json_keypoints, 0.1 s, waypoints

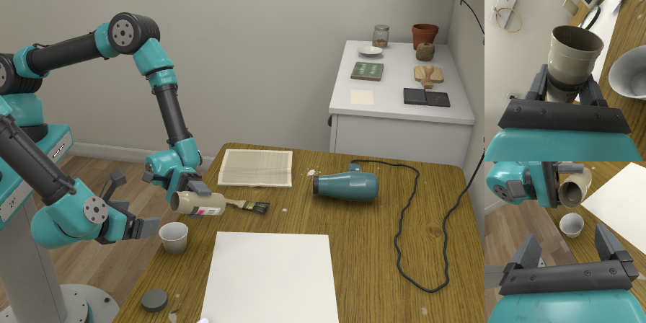R 557 -328 139, 50 74 -45, 83 -56 0, 92. L 674 -223 107, 65 -76 -5, -33 -23 -92, 51. Camera 879 -1127 758, -9 86 -51, 100 9 -3
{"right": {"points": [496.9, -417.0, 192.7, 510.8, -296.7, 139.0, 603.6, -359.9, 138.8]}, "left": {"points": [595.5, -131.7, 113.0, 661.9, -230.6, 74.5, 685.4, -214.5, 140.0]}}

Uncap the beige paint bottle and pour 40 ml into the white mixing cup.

{"right": {"points": [497.5, -417.9, 192.7, 510.6, -297.8, 138.2, 603.9, -360.2, 138.6]}, "left": {"points": [595.5, -131.5, 106.6, 665.7, -228.0, 72.0, 682.3, -216.4, 133.0]}}
